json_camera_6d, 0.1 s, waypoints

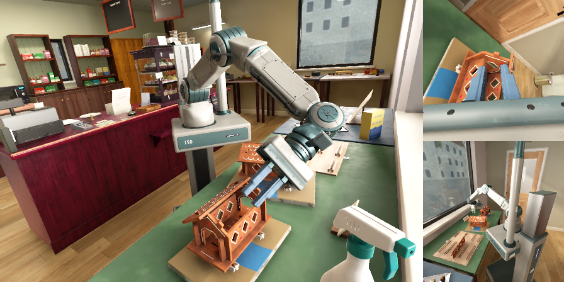R 83 109 457, -72 67 -18, -68 -73 -6, 20. Base. Camera 431, -10 -93 -34
{"arm": {"position": [0.083, 0.109, 0.457], "rotation": [0.173, -0.084, -0.981, -0.676, -0.735, -0.056], "gripper": 0.020}, "base": [0.000, 0.000, 0.000]}

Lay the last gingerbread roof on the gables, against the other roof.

{"arm": {"position": [0.137, 0.101, 0.454], "rotation": [0.432, -0.218, -0.875, -0.778, -0.580, -0.239], "gripper": 0.020}, "base": [0.000, 0.000, -0.001]}
